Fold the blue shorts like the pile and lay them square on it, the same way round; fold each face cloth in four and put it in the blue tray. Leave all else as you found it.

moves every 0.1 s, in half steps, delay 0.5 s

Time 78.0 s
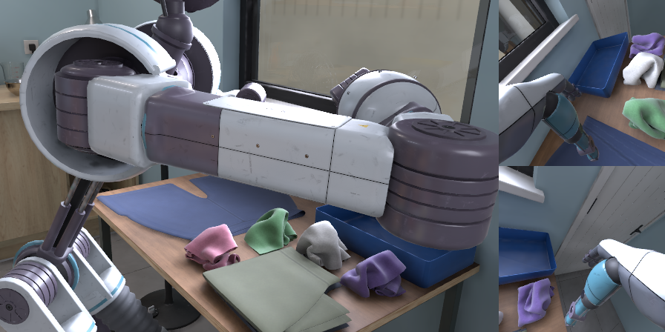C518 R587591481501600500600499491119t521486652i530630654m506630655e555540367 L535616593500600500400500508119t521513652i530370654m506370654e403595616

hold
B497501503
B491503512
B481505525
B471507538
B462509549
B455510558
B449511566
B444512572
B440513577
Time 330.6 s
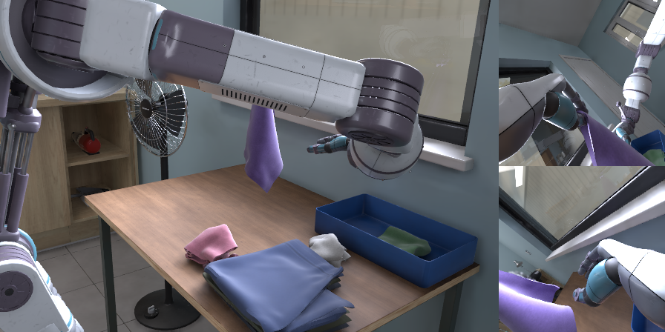C518 R557590582420526555557500582035t521530654i530586654m506586655e555532432 L516542590581553473459583539000t521452654i530432656m506435655e355518644

hold
hold
hold
hold
hold
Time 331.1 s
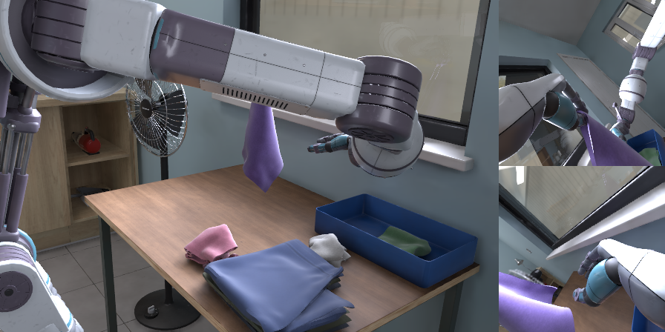C518 R557590583420527554556500583035t521530654i530586654m506586655e556531434 L515542590579554471458582540000t521452654i530432656m506435655e355515644

hold
hold
hold
hold
hold
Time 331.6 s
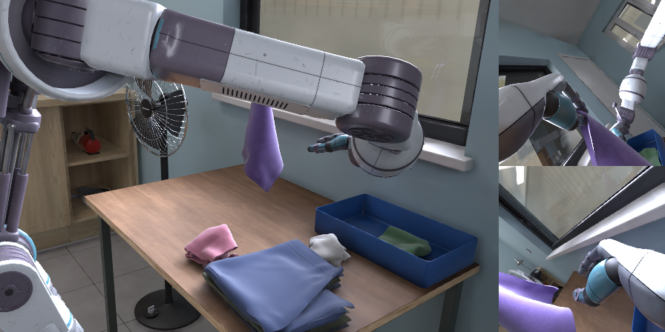C518 R557590583420527554556500583035t521530654i530586654m506586655e556531434 L515542590579554471458582540000t521452654i530432656m506435655e355515644

hold
hold
hold
hold
hold
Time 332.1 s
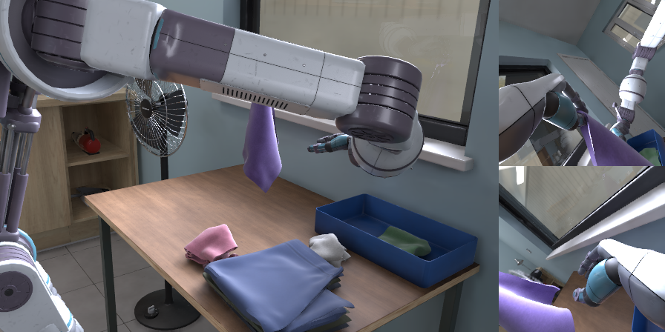C518 R557590583420527554556500583035t521530654i530586654m506586655e556531433 L515542590579554471458582540000t521452654i530432656m506435655e355515644

hold
hold
hold
hold
R494500501502498503500 L500500500500504500500
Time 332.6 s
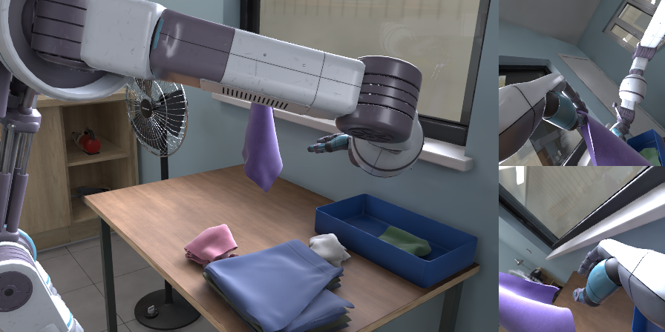C518 R557590583420527554556500583035t521530654i530586654m506586655e556531433 L515542590579554471458582540000t521452654i530432656m506435655e355515644

R489500504503496505500 L497500499500508500500
R485502506503496505500 L495498496500512500500
R483502507504494507500 L493500495500516500500
R478502506505492509500 L491500496500518500500
R474502508506492510500 L491502496500520500500
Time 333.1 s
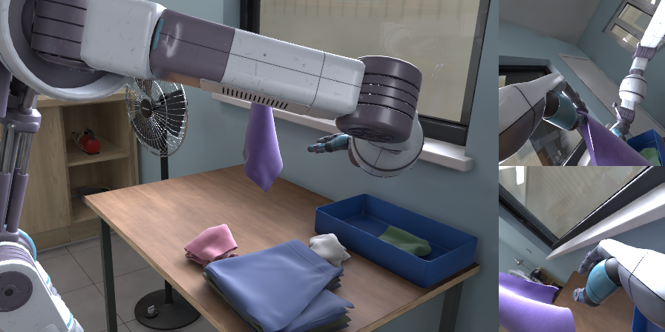C518 R557590583420527554556500583035t521530654i530586654m506586655e556531433 L515542590579554471458582540000t521452654i530432656m506435655e355515644

R473502509506492510500 L491500496500520500500
R473504509506492510500 L491500496499522503500
R474502508506492510500e496512521 L491500496499522503500
R473502506506490510500 L491500496500520500500
R473502509506490510500 L493500495500520500500
